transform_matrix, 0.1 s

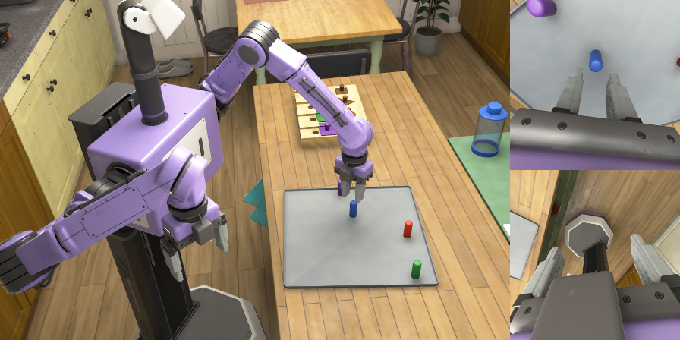R 375 -330 340, 0 0 -100, -41 -91 0, 94. L 503 219 92, 0 0 -100, 97 -25 0, 33. Base. Camera 824 -863 1082, -39 68 -62, 89 45 -8
right matrix: 0.913 -0.408 -0.001 0.375 -0.408 -0.913 0.000 -0.330 0.000 0.000 -1.000 0.340; gripper: 0.094
left matrix: 0.252 0.968 0.000 0.503 0.968 -0.252 0.001 0.219 0.001 0.000 -1.000 0.092; gripper: 0.033
base: 0.000 0.000 0.000

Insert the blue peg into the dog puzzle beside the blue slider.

right matrix: 0.913 -0.408 -0.001 0.375 -0.408 -0.913 -0.001 -0.330 -0.001 0.001 -1.000 0.340
left matrix: 0.252 0.968 -0.001 0.505 0.968 -0.252 0.000 0.226 0.000 -0.001 -1.000 0.065
